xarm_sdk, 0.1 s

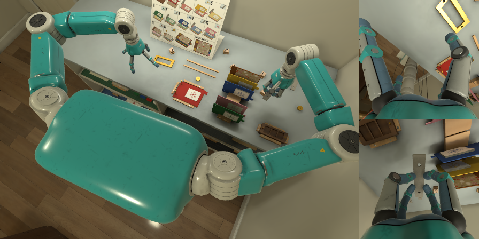R 484 -401 149, -1 0 -100, 91 42 -1, 25, tips 0 -18 122, 21 0 123, 0 21 123, -20 0 123. L 426 216 162, 0 0 -100, 100 -9 0, 124, tips 0 69 123, 96 0 109, 0 -69 123, -95 0 110. Base. Camera -6 -209 845, 30 18 -94, 38 -92 -6
right.set_servo_cartesian([484.3, -400.8, 149.5, -179.6, 0.0, 114.6])
right.set_gripper_position(172)
right.move_thumb(0.0, -18.3, 122.4)
right.move_index(20.5, 0.0, 122.6)
right.move_middle(0.0, 20.5, 122.9)
right.move_ring(-20.4, 0.0, 123.1)
left.set_servo_cartesian([425.9, 215.6, 162.4, 180.0, 0.2, 84.7])
left.set_gripper_position(839)
left.move_thumb(0.0, 68.9, 122.9)
left.move_index(96.0, 0.0, 108.7)
left.move_middle(0.0, -68.9, 123.1)
left.move_ring(-95.1, 0.0, 109.6)
base.move(0.0, 0.0, 0.0)

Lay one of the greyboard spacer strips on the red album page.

right.set_servo_cartesian([473.1, -339.9, 157.0, -179.6, 0.0, 117.1])
right.set_gripper_position(72)
right.move_thumb(0.0, -10.3, 118.6)
right.move_index(7.5, 0.0, 116.6)
right.move_middle(0.0, 7.6, 116.8)
right.move_ring(-6.4, 0.0, 116.1)
left.set_servo_cartesian([426.0, 215.8, 162.5, 180.0, 0.2, 84.7])
left.move_thumb(0.0, 69.1, 123.0)
left.move_index(96.3, 0.0, 108.9)
left.move_middle(0.0, -68.8, 123.2)
left.move_ring(-97.2, 0.0, 108.3)
